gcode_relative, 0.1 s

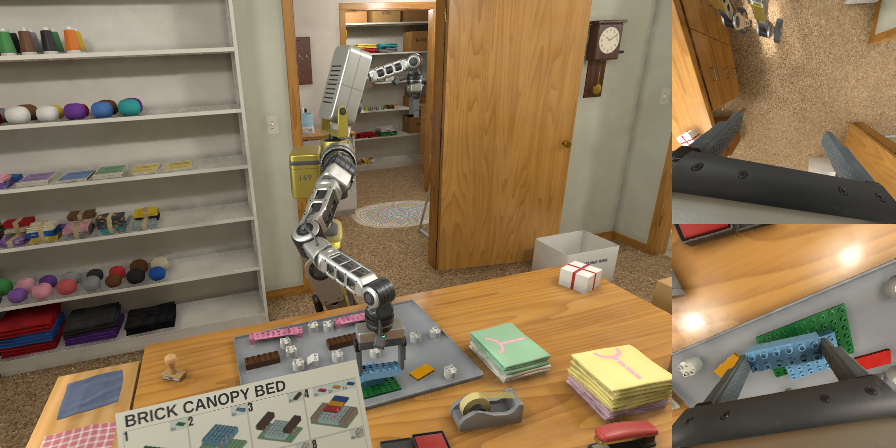R 132 -704 76, 1 0 -100, -99 -14 -1, 95. L 385 337 568, 0 0 -100, 0 100 0, 110. Base. Camera 48 -1600 795, -1 94 -35, 100 -1 -4

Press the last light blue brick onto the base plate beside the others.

T1 G91 G1 X-6.2 Y-3.0 Z-4.5 A0.0 B0.1 C1.3 S86.0
